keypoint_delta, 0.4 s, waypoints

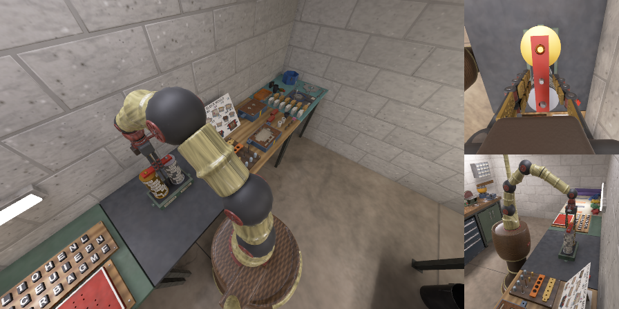R -396 667 459, 1 100 0, -76 1 65, 48. Base. Camera 961, 0 79 62, 100 0 0

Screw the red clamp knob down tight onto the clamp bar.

R500468508499499501499499501 B500500500
